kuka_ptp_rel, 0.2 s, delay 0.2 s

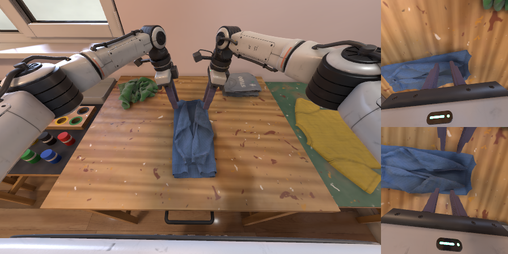R joints 93 6 -101 41 -71 79 -58, 618 -61 899, 0 18 -98, 100 0 0, 35. L joints 86 10 -82 44 91 -86 -55, 617 75 901, 0 -18 -98, 100 1 0, 35. Torso joints 341. Base. Camera 146 1 1305, 64 1 -77, 1 -100 0

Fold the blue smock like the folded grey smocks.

R: PTP_REL {A1 0.72, A2 1.48, A3 -0.10, A4 3.34, A5 -0.23, A6 -0.57, A7 1.75}
L: PTP_REL {A1 0.16, A2 1.39, A3 0.03, A4 3.06, A5 -0.10, A6 0.01, A7 1.66}
SET_base({forward 34.5, left 0.0, turn_left 0.00})
